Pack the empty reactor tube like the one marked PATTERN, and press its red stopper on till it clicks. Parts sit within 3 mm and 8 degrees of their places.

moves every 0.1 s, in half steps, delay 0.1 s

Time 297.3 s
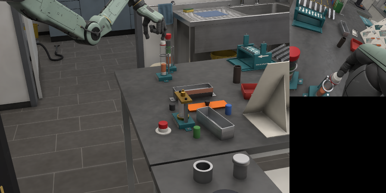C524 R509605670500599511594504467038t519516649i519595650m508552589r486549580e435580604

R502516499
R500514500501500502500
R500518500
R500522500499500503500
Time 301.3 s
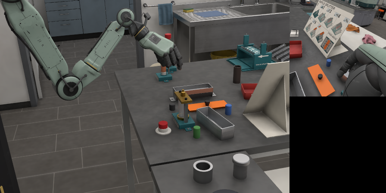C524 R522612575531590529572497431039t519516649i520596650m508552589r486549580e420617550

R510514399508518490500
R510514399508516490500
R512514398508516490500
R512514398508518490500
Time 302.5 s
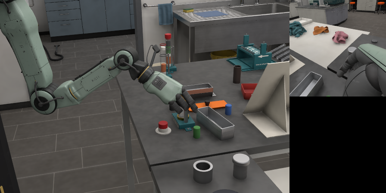C524 R529629511553579531550501414039t519516649i520596650m508552589r486549580e404622532

R493562493
R496534500
hold
hold
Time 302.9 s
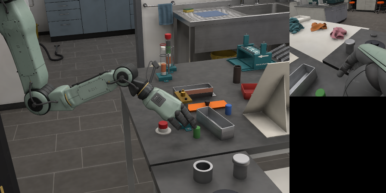C524 R528639508553579531550500413039t519516649i520596650m508552589r486549580e399622532

hold
R517510513t500503500i500497500
R535520523t500505500i500495500
R542532526i500495500
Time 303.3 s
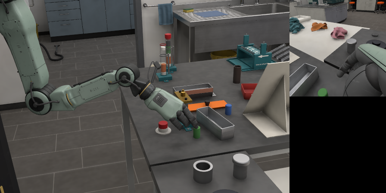C524 R531641510553579531550500413037t519517649i520595650m508552589r486549580e400622532

R540538522t500504500i500495500
R523536514t500504500i500494500
R509528506t500504500i500494500
R501516502t500504500i500494500
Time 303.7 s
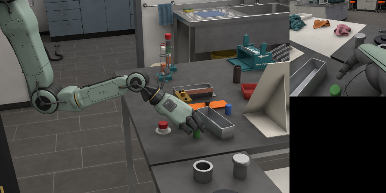C524 R538649514553579531550500413028t519523649i520588650m508552589r486549580e405622532

Rt500504500i500494500
Rt500505500i500494500
Rt500505500i501494500
Rt500505500i501494500
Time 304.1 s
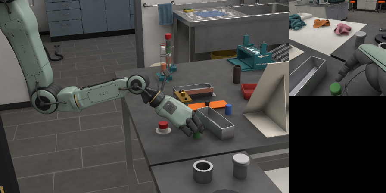C524 R538650514553579531550500413020t519528649i520581650m508552589r486549580e405622532

Rt500505500i501494500
Rt500505500i500494500
Rt500505500i500494500
Rt500506500i501494500
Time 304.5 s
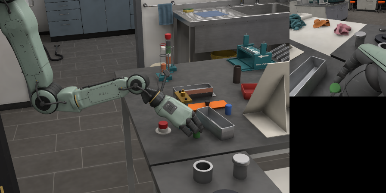C524 R538650514553579531550500413011t519533649i521575651m508552589r486549580e405622532

Rt501515496i502484495m500500499r500500498
Rt503531488i506470486m500500496r500500496
R500498500t505543480i508459477
R500476500m500500496r500500496
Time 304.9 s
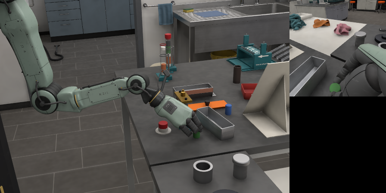C524 R538650514553579531550500413008t519535648i521572650m508552586r486549576e405622532

R500450500t506543481i508459479m500500496r500500497
R500424500i508459478m500500496r500500497
R499404503t508542481m500500496r500501497
R499396510500498500500
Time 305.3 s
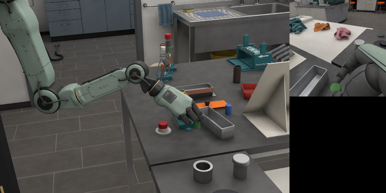C524 R538637514554579531550500413007t516536648i522572650m508553582r486549573e407621532

R497398521500496500500t510542481m500500496r500501497
R493408542500494500500
R488422564500490500500m500500497r500501497
R483442583500486500500m500501498
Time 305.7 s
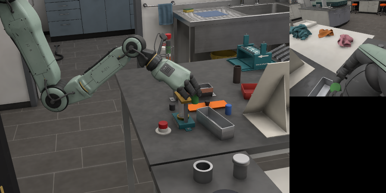C524 R536616521553579532552500415007t517536648i522572650m508553578r486550570e414620532

R481462594500484500500
R481476599501484502500m500501499r500501499
R481482601501484502500
R481482601500482500500
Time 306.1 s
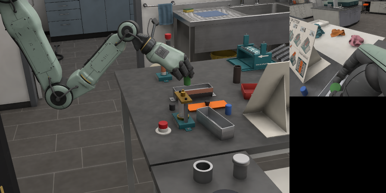C524 R532608542549579538562500421007t517536648i522572650m508554576r486551568e416619536

R481482601500482500500
R481482601500484500500
R481482601503484501500t510542481
R481482601503482501500
